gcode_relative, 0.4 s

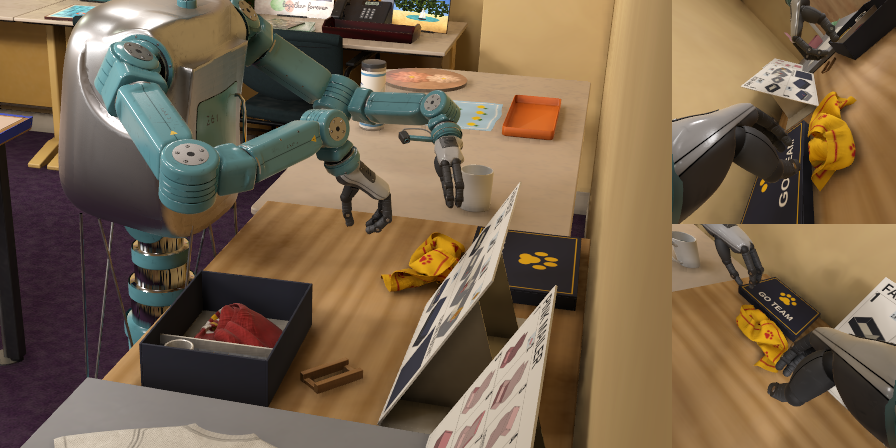R 475 -120 142, -23 20 -95, 94 30 -17, 22, tips 15 28 124, 21 65 125, 4 66 125. L 599 125 114, 22 -30 -93, -35 86 -36, 23, tips 15 -28 124, 21 -66 125, 4 -66 125. Base. Camera 943 -1842 865, -27 89 -38, 95 30 2

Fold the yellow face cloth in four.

T1 G91 G1 X0.0 Y0.0 Z0.0 A0.0 B0.0 C0.0 S22.2
T2 G91 G1 X1.7 Y-70.9 Z-25.3 A-10.0 B-6.0 C-9.8 S23.6
